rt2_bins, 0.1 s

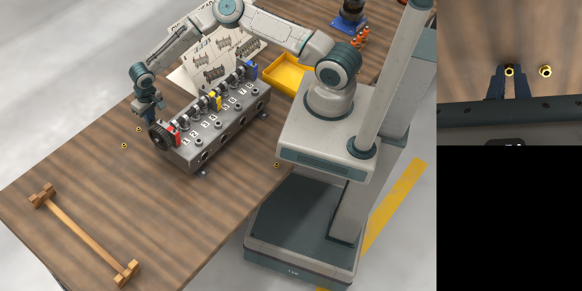R 656 159 17, 0 -1 -100, 32 95 -1, 12. Base. Camera 25 1101 1312, 22 -57 -80, -93 -36 0

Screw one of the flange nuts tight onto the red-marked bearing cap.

0 128 128 134 128 128 128 241 128 128 128
